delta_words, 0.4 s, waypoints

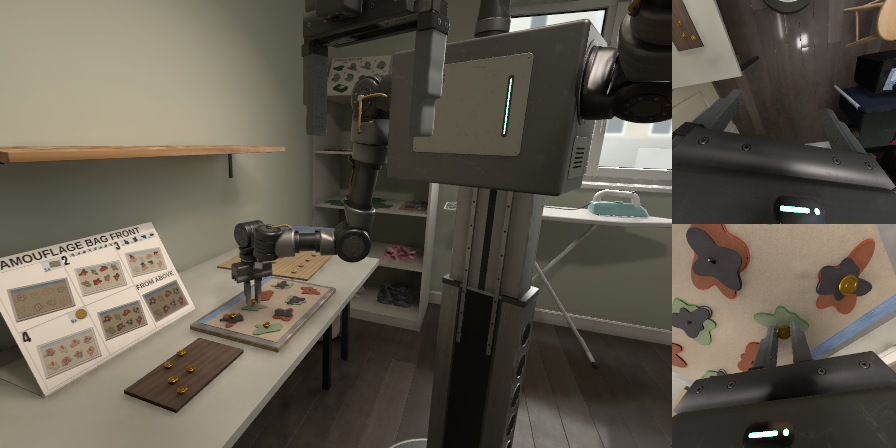R -241 479 994, 0 100 0, -79 0 -61, 19. L 23 -16 329, 0 100 0, 72 0 -70, 110. Base. Camera 524, 1 23 97, 100 -2 0

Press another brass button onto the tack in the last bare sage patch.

R down 17 ccw 1 close 19 L right 1 B500500501
